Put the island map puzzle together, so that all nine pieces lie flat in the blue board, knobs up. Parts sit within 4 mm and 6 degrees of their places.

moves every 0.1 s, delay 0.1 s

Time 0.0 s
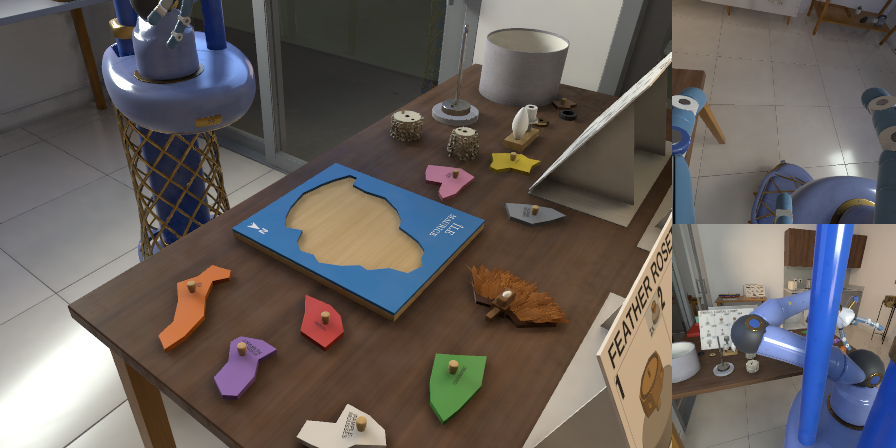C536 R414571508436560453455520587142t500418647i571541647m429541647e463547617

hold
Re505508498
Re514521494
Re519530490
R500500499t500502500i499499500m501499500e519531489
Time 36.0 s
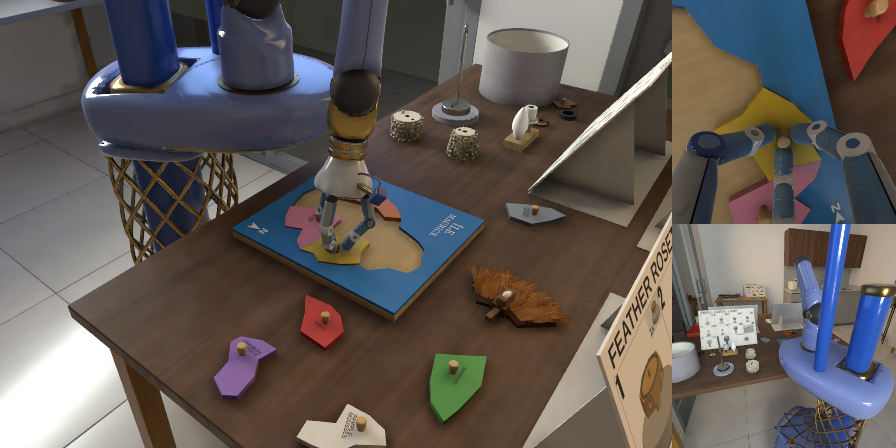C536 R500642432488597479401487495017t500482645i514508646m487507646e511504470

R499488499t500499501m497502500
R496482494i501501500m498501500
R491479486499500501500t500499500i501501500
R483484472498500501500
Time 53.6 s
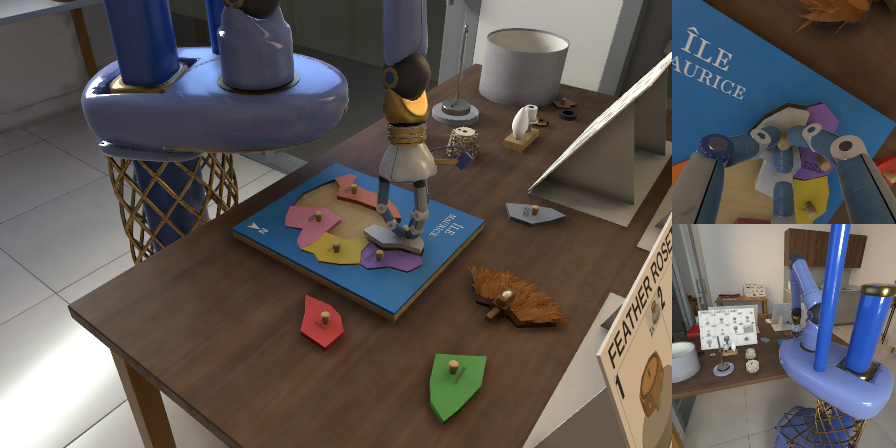C536 R531639437506597475438484423008t500488646i510506646m489506646e515502478

R500505500
R500504499
R501503498500499500500
R501503498
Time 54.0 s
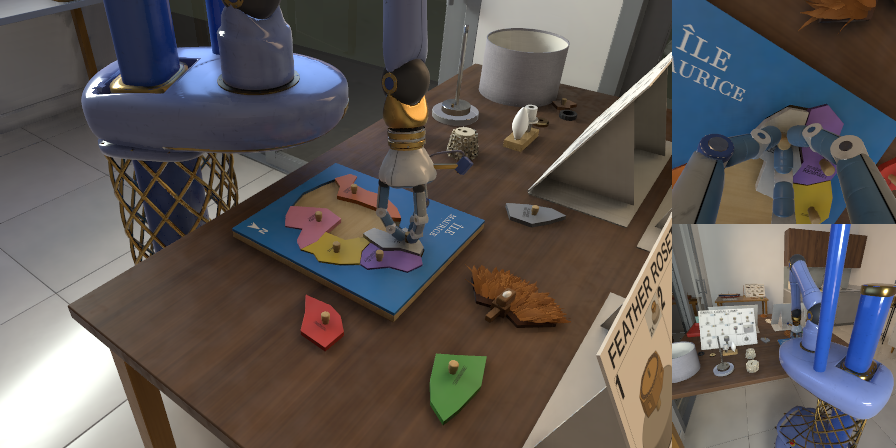C536 R531641437506597475438484423008t500488646i510506646m489506646e516504477

R501502498500499500500
hold
Ri491494495m511494494
Ri492495495
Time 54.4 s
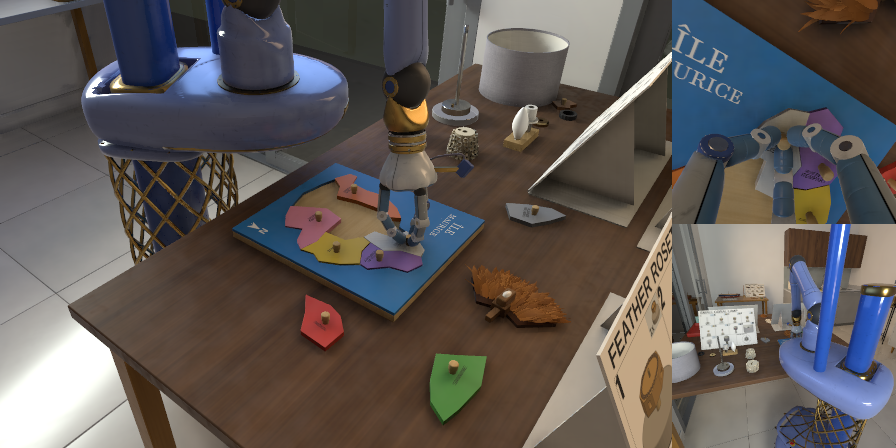C536 R531642436507597475439484422008t500488646i510506646m489506646e516505476

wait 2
Rt500503498i496497498m505497497
R500499500t500499500i500500501m500499500
Ri501500500m499500500
R500498500t500499500i501501500m499501500
Rt500498500i502501500m498501500
Rt500497500i502502500m498502500
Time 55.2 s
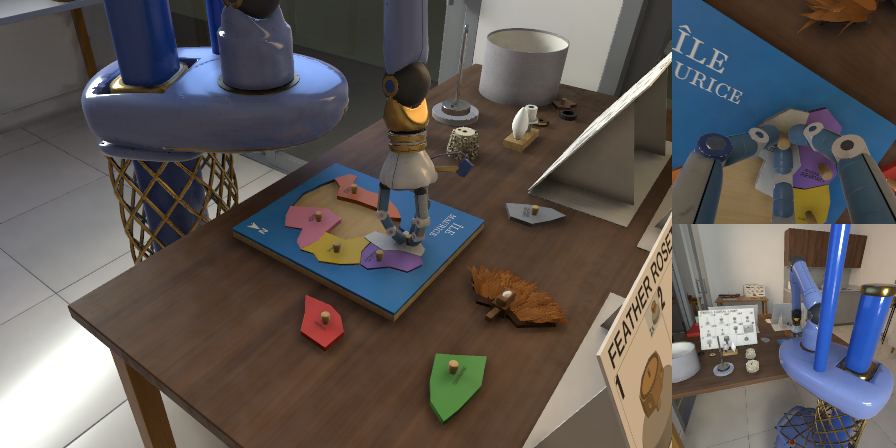C536 R531642436507597475439484422012t500486646i512507647m487507647e516504476

Rt500495500i505503500m496503500
hold
hold
R500495500t500498501
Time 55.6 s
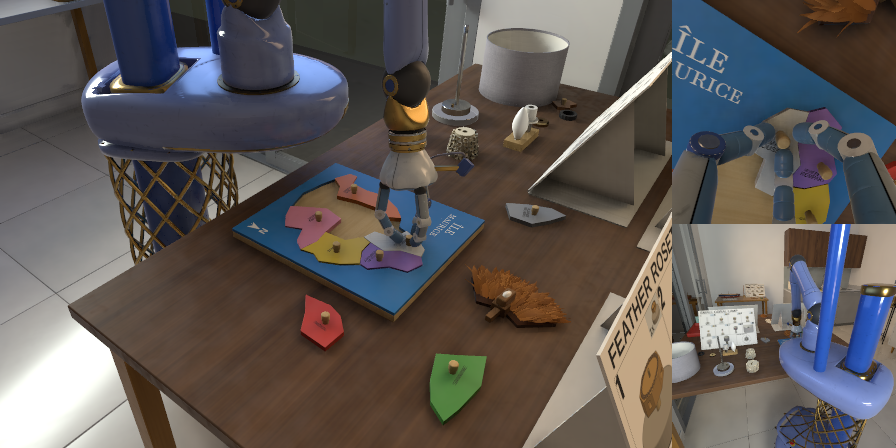C536 R531642436507597475439484422020t500482646i515509646m484509646e516504476

R500489499500499500500
R500482495500497500500
R501480488499494499500
R503485473498488498500
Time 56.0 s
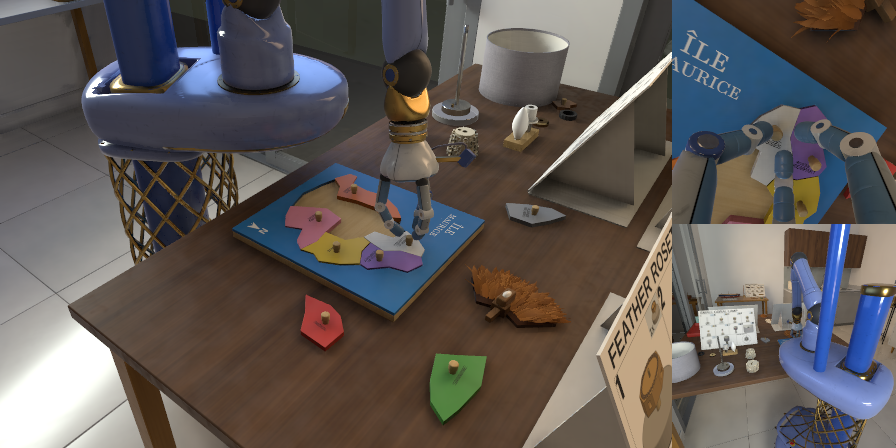C536 R531636435508597475441484420023t500480647i517510647m483510647e513501477

R505492459498481498500
R505497451498478498500
R505499450498477497500
R504499451498477496500
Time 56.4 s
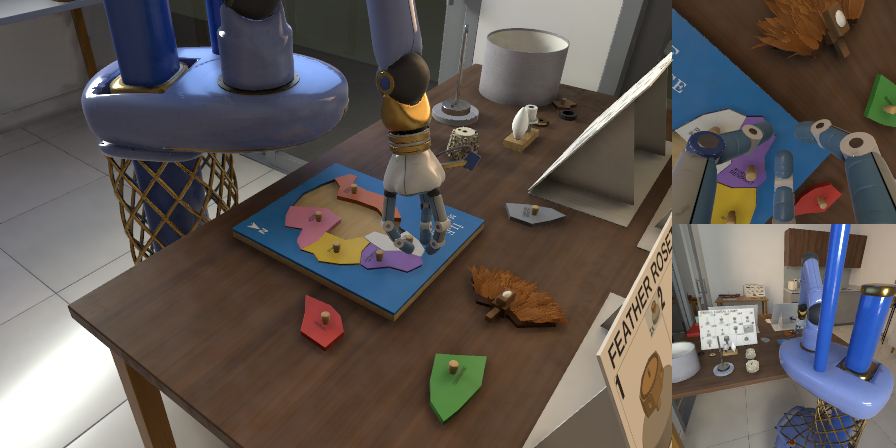C536 R533633417517596476465483408024t500480647i517510647m483510647e502500465

R505499451498477496500e449522452
R505499450498477496500e447529454
R505499449499476495500e448536457
R505500450499476495500e452543461
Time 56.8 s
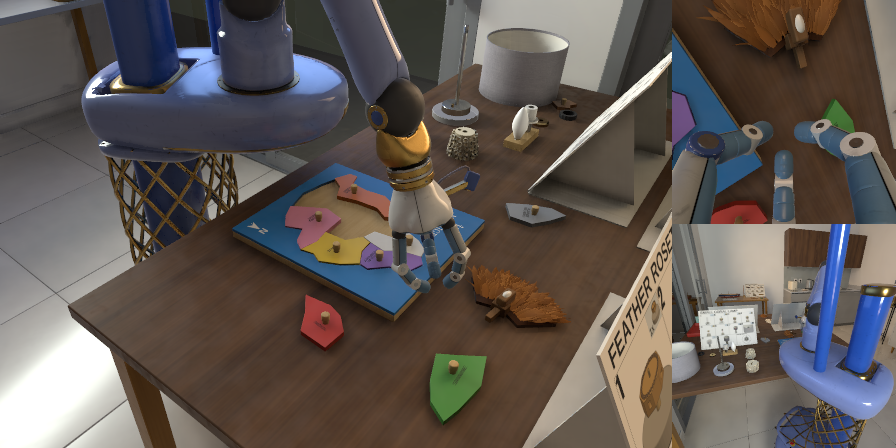C536 R536633397528594481497481402024t500480647i517510647m483510647e483509446

R505502451499477495500e461550466
R504508453499479495500
R504514460500482495500
R502516476500489497500
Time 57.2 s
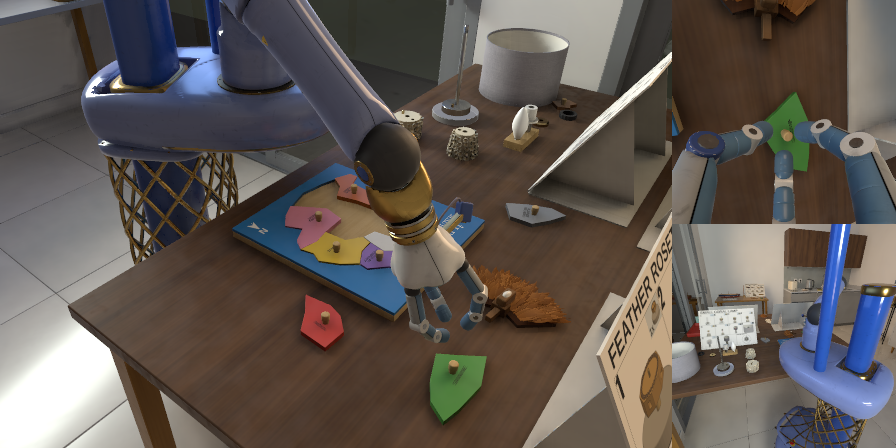C536 R538635376538592492528480406024t500480647i517510647m483510647e467530432

R501514490499495498500
R501508498
hold
hold
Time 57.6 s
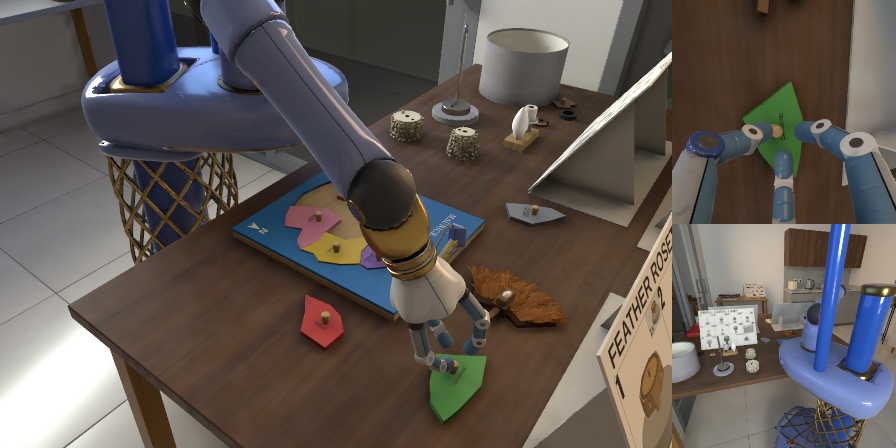C536 R538640372540591495535479409024t500480647i517510647m483510647e466542428

hold
R501503500
R502508500
R502511500
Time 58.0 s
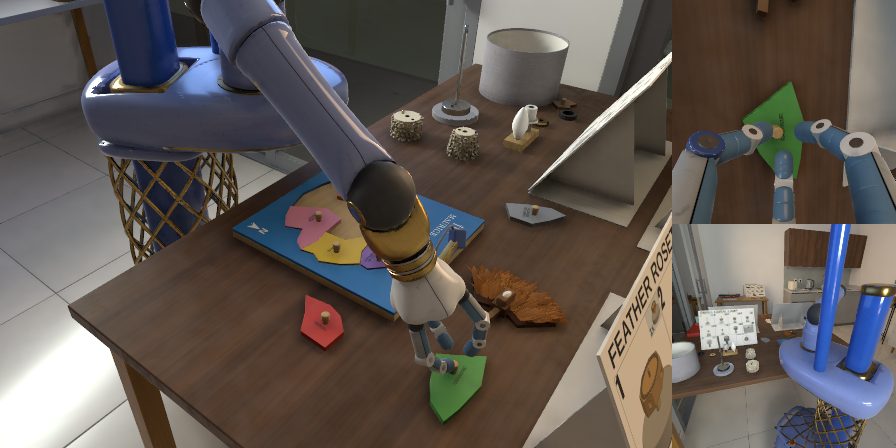C536 R539641372540591495535479408024t500480647i517510647m483510647e466542428

R500512500t500504500i498498500m502499500
R499511500t500506500i496497500m504498500
R500508500
R500505500t500506500i495498500m504497500
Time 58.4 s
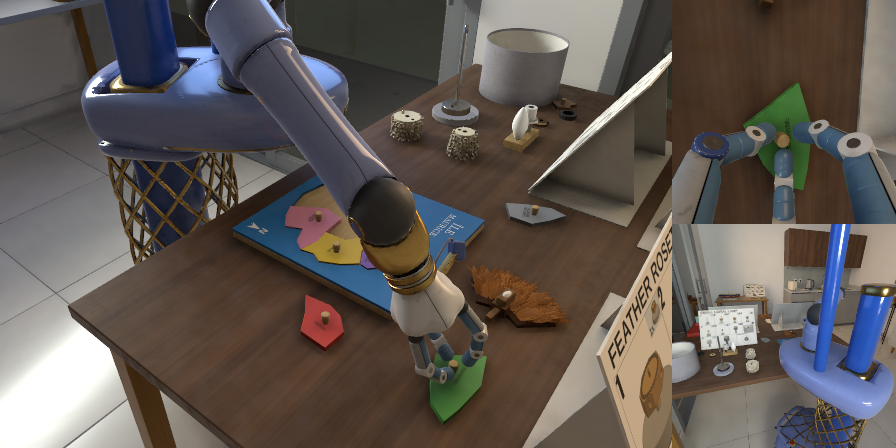C536 R539646372540591495535479408018t500484647i515508647m485509647e467546427

R500503500t500506500i495498500m504497500
Rt500505500i495498500m504497500
R500502500t500501499i499499499m501499499
Rt500505497i494496496m507496496
R500502500t500510494i488493492m512493492
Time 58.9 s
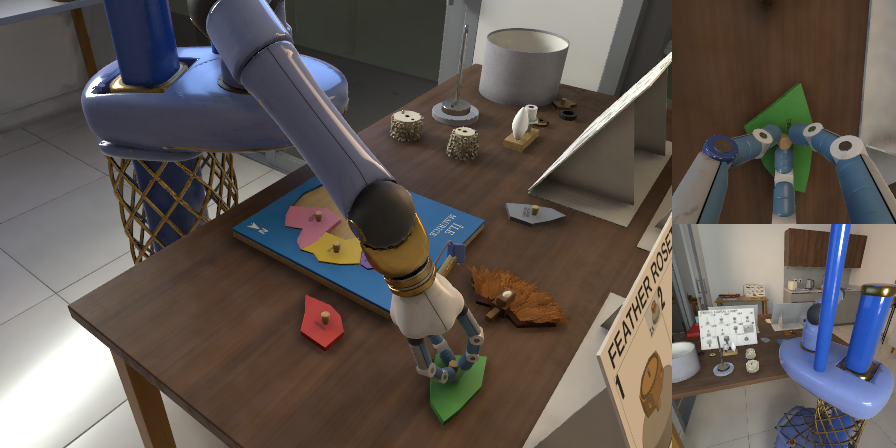C536 R539647372541591495535479408010t500488648i511507648m488507647e468546427

R500498500t500513493i484491490m516490490
R500492500t500512494i485491491m515491491
R500477500
R500463500t500510495i489493493m512492493
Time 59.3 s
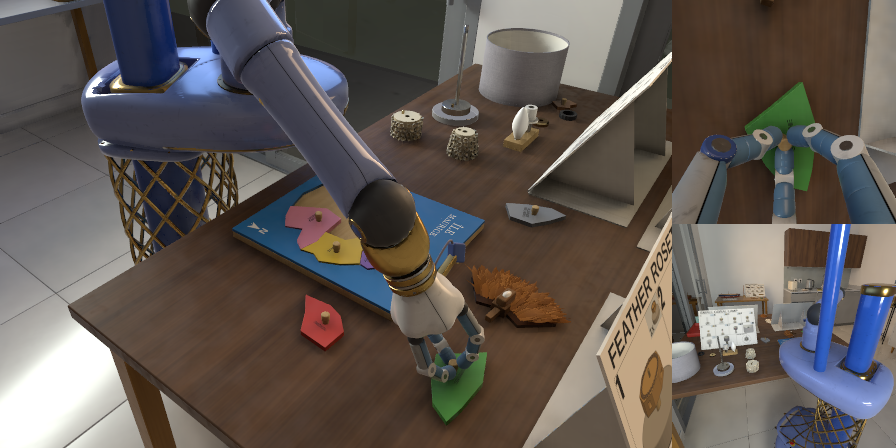C536 R539646372540591495535479408008t500489646i510506646m489507646e468545427

R500460501t500508496i490494495m511493494
R500466500t500509495i489494494m512492493
R501480500t500510495i488493493m513491492
hold
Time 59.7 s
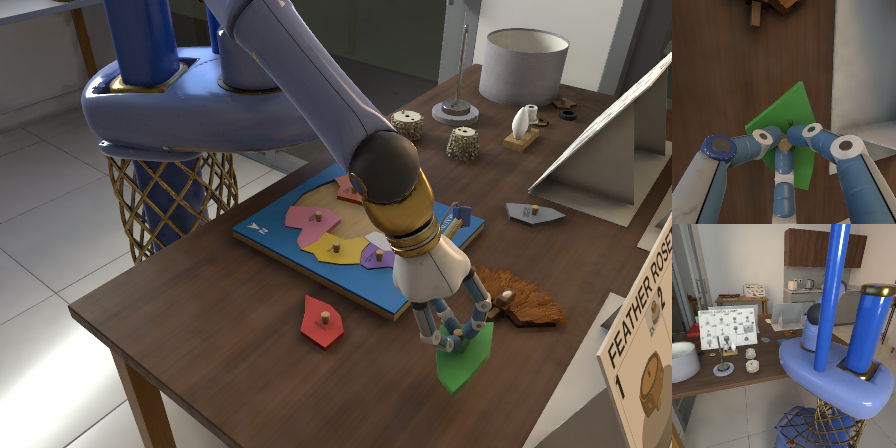C536 R539631372540591494534479408008t500489646i510506646m489507646e466535430

R500499500t500508496i490495495m510493494
hold
hold
B503505495
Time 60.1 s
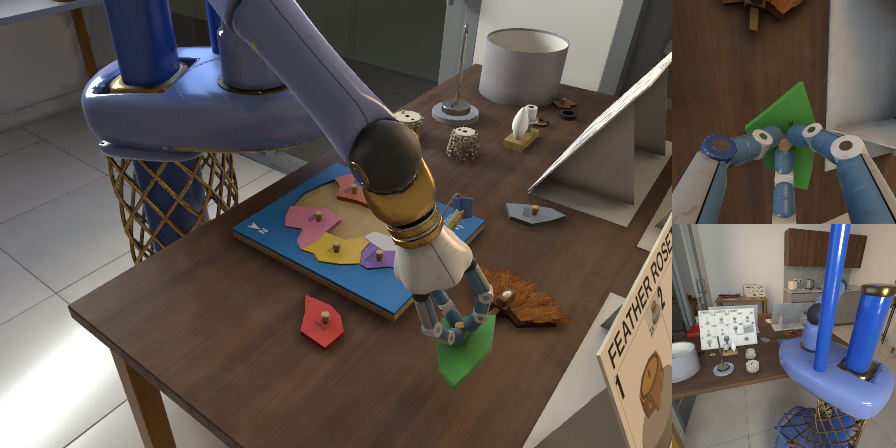C536 R539629372540591495534479408008t500489646i510506646m488507646e466534430

B507514487
B512524477
B517532468
B522540459
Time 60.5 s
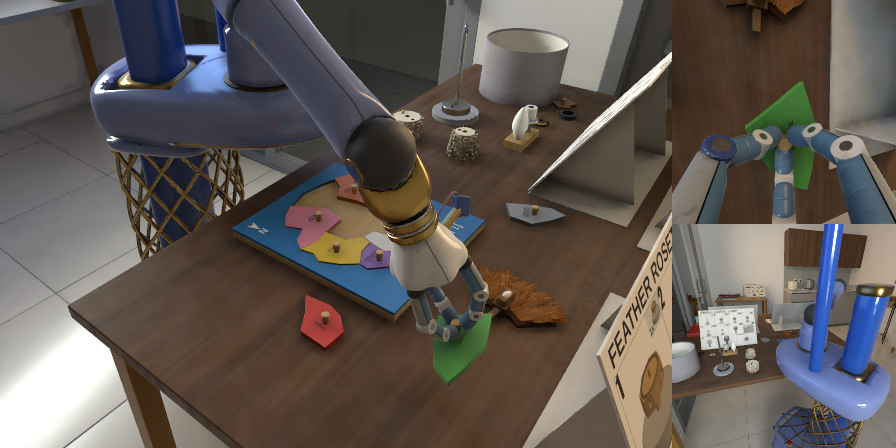C536 R537629374540591493531479407008t500489646i510506646m488507646e466534434

B526547452
B529553447
B532556443
B533558441
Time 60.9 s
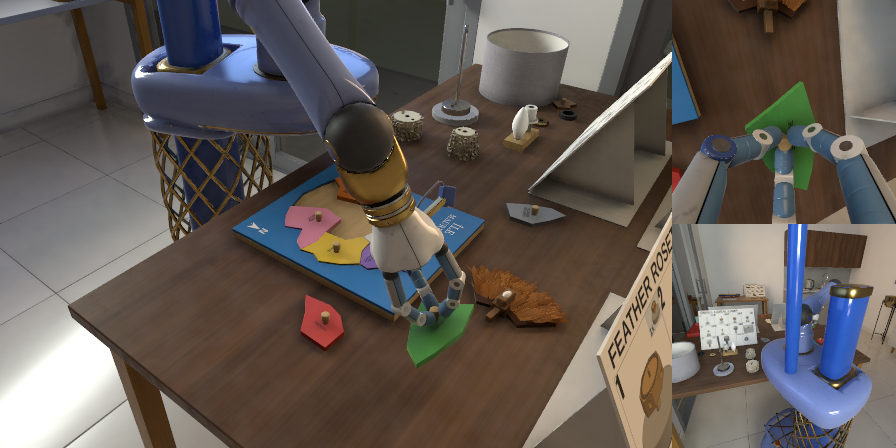C536 R531629380539591488518479404008t500489646i510506646m488507646e469534450

B534559439
B533558441
B530555445
B528550449
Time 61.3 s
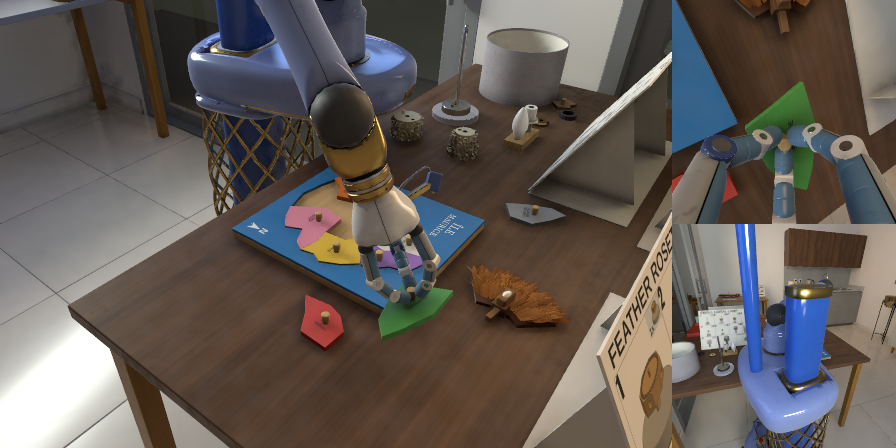C536 R525629390536591481501479402008t500489646i510506646m488507646e476534469

B525544455
B520537462
B515530471
B510520481
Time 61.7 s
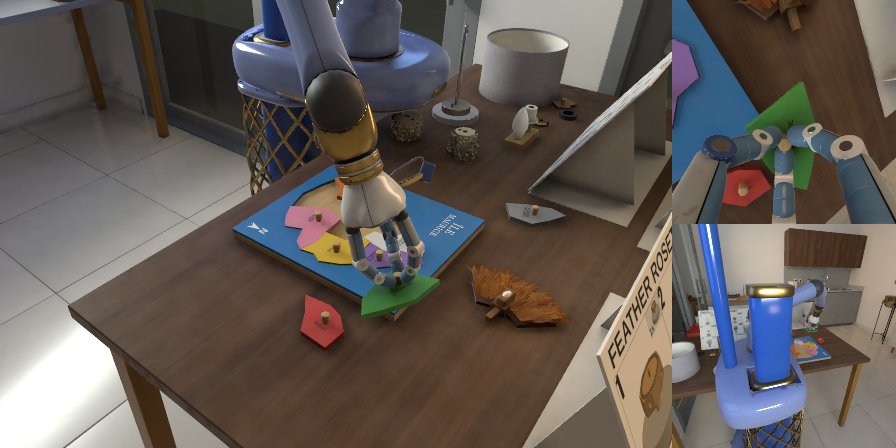C536 R521629397533591476487479403008t500489646i510506646m488507646e484534483

B505510490
hold
hold
hold
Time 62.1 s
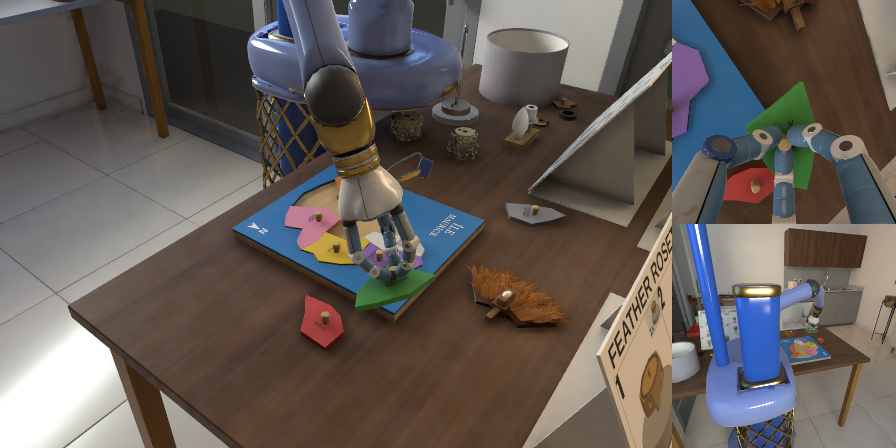C536 R520629399532591475484479404008t500489646i510506646m488507646e486534486

hold
hold
R497500505500506500500
R495500511500512500500
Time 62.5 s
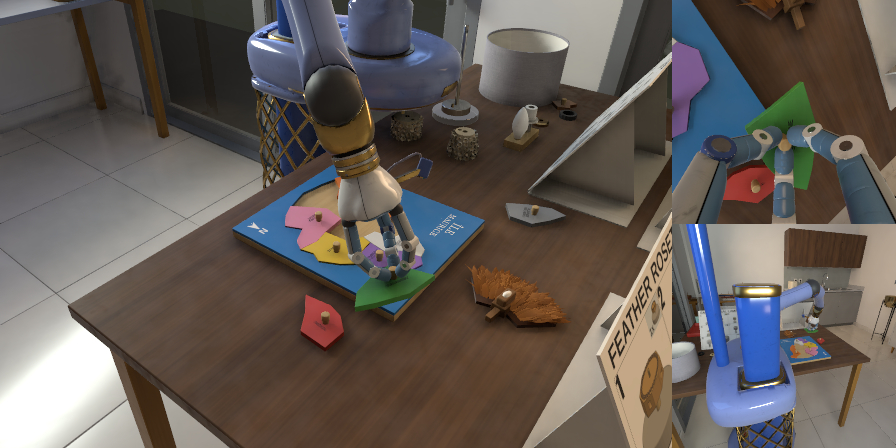C536 R520629399532591475484479404008t500489646i510506646m488507646e486534486

R490500517501518501500
R486501520501523501500t500509496i489494494m512491493
R483501520501525501500t500510495i487493493m513490492
R479501519501526501500t500511495i486493492m515490491
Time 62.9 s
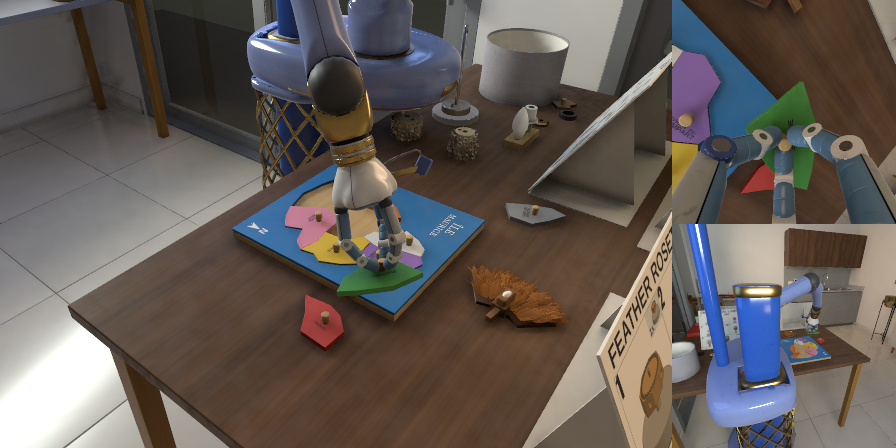C536 R516629406524592468460479410008t500489646i510506646m488507646e488524490

R477500518502525501500t500511494
R476501517502525501500
R475501516501525501500
R474501516501526500500
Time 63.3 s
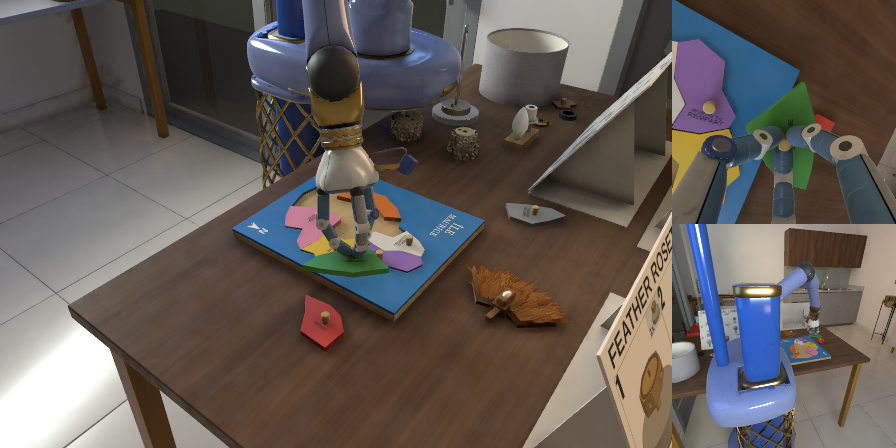C536 R506630413511592463430480431008t500489646i510506646m488506646e495513493

R473500516502526500500
R473501516502525501500
R473501515501525501500
R474501515501525501500
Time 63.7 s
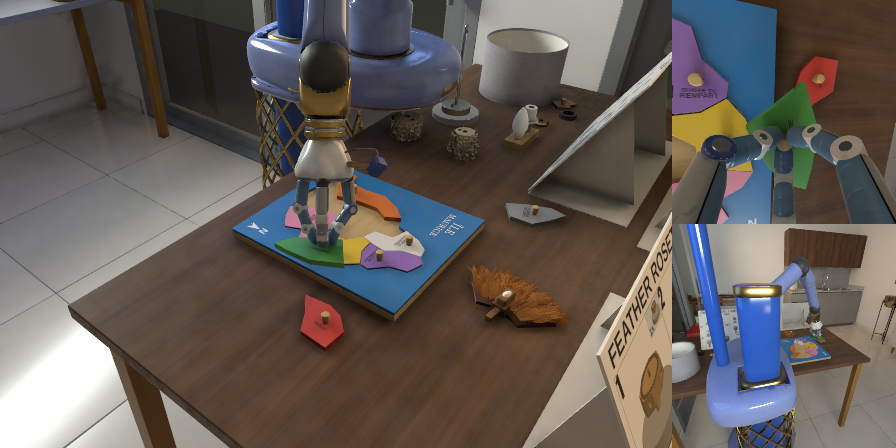C536 R496630419498593463411481458008t500490646i510506646m488506646e503508494

R475501516502525500500
R477501517502525500500
R479501518502525500500
R482501518502525500500
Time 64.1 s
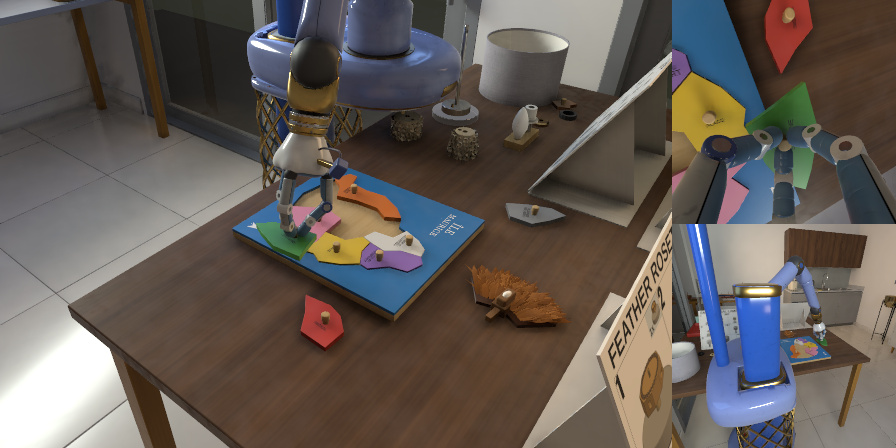C536 R483630427484593468402482498008t500490646i510506646m488506646e510507493

R485501519501525500500
R487501521501525500500
R491502523502526500500
R495502524502526500500e522503497
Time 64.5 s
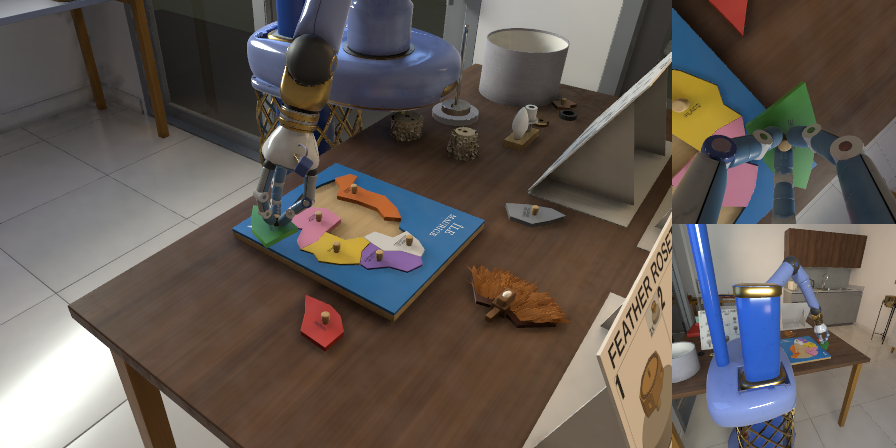C536 R475631436475594477407483534008t500490646i510506646m488506646e518507492

R500501525501525500500
R505501528501525500500
R511501530501525499500
R516502531502525499500
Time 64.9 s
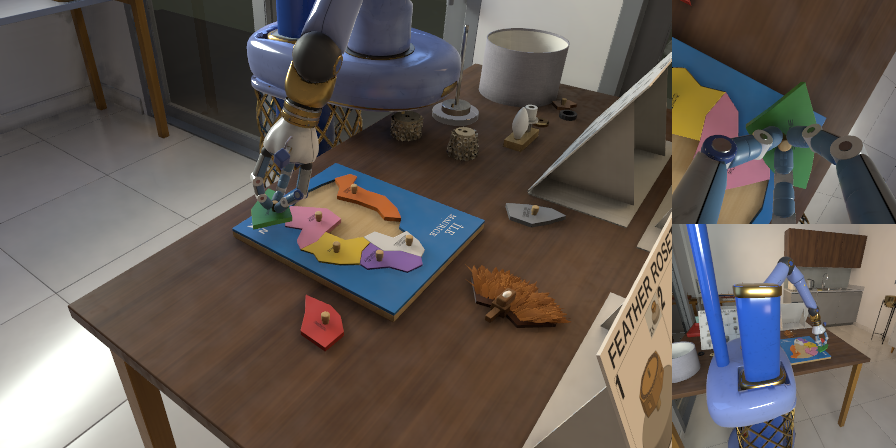C536 R475631447469594489427483566008t500490646i510506646m488506646e527507491

R522502534502525499500
R527503536501525499500
R531507536501523499500
R531511532501519499500
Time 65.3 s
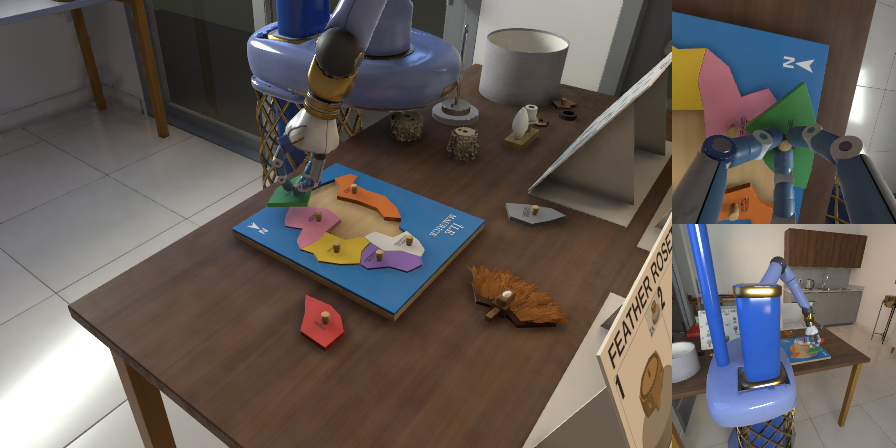C536 R484632462469595501455484588008t500490646i510506646m488506646e539507494

R520513520501512500500t499511494i487492492m515490490
R508513508
R502509502t499509496i490493494m513492492
R501503501501500499500t499507497i492495496m511493494
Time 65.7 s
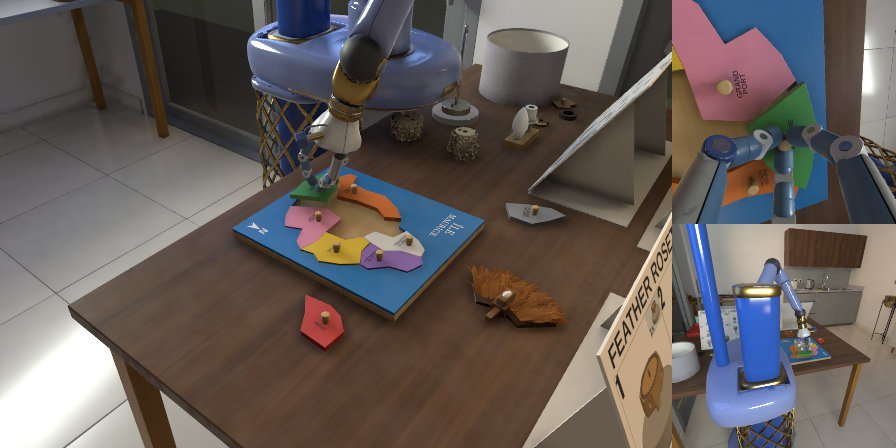C536 R492636471470595507473484595007t500490646i510506646m488506646e546509494

Rt499507496
Rt499508496
Rt499508496i491495495
R499501500500499499500
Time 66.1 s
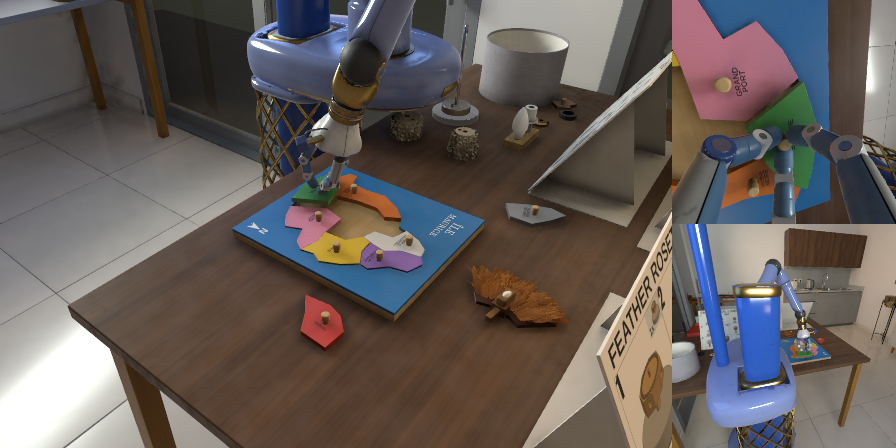C536 R493638472471595508473484595008t500489646i510506646m488506646e546510493

R498502500499499498500
R498502500
R499503500
R500503500
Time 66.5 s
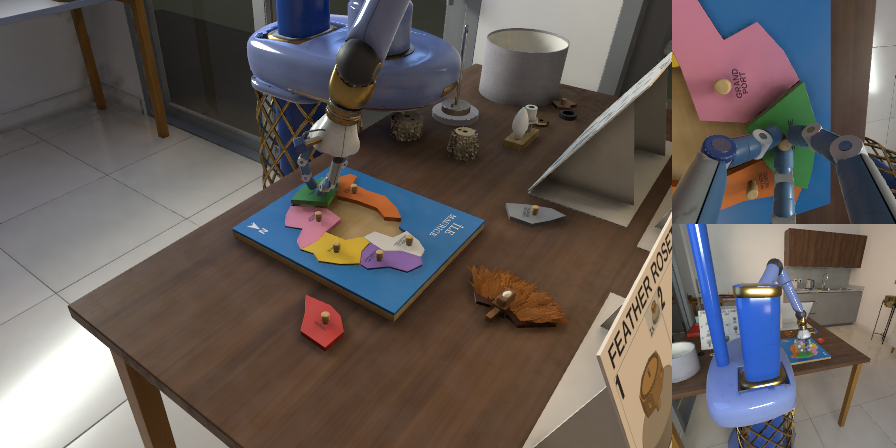C536 R492639472472596507472485595008t500489646i510506646m488506646e543509493

R500504500
R500504500
R500505500
R500505500500499500500
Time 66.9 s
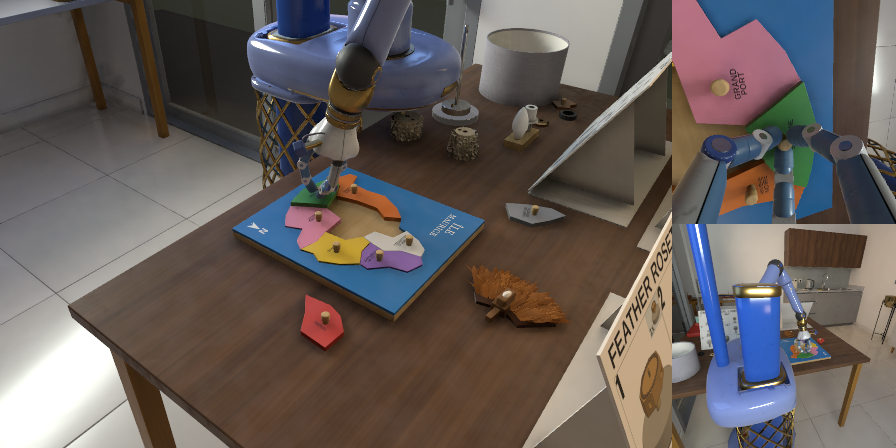C536 R492640472472596507472485595008t500489646i510506646m488507646e543510492

R499504500t499509496i490494494m513491492
R499502500t499508496i492495495m512492493
Rt499508496
Rt499508496
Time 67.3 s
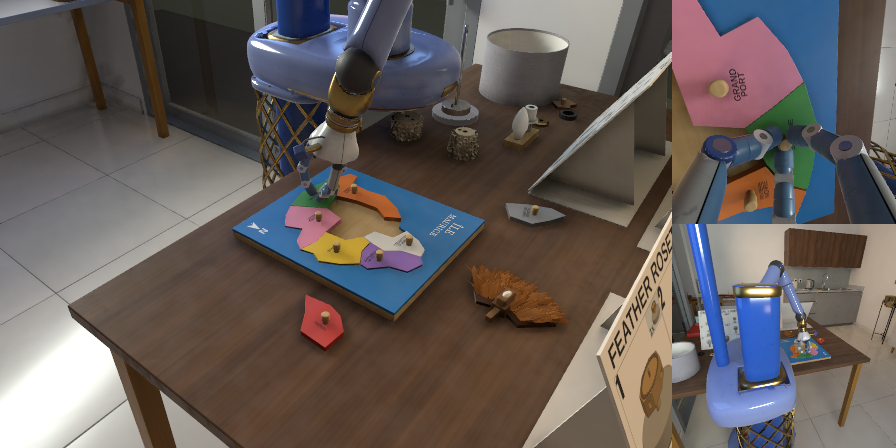C536 R492642472472596507471485594008t500489646i510506646m488507646e542511491

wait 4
R499500500
hold
hold
Rt500504498i496498498m506496497
Rt500501500i500500501m501500500
R500499500t500499500i501500500m499500500
Rt500498500i501501500m499501500
Rt500498499i502501499m498501499
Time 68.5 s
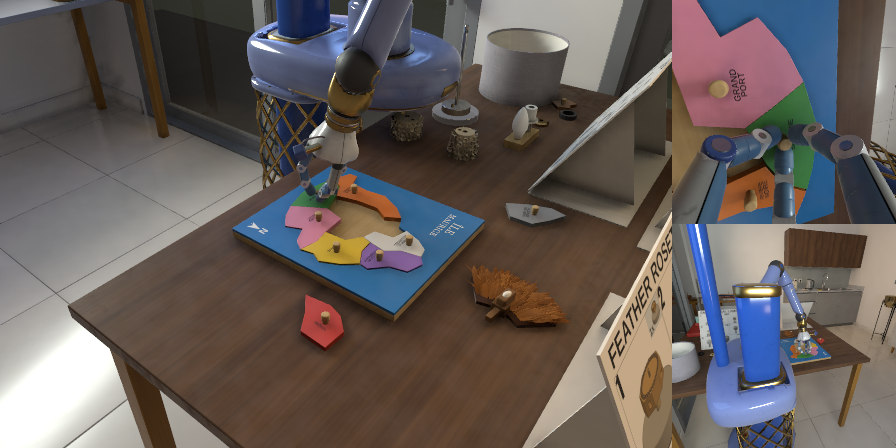C536 R492642472472596507471485594011t500487647i512506647m487508647e542511491

Rt500497499i503502499m498501499
R500499500t500494500i505503500m495503500
Rm496502500
Rm498501501
Rt500498500
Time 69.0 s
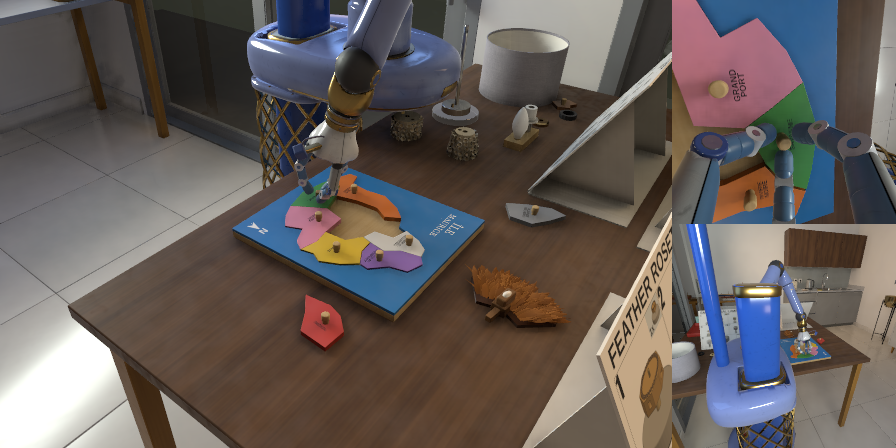C536 R492642472472596507471485594021t500482646i516509646m483510646e542511491

R500497500
R500491501
R500484501
R501477500
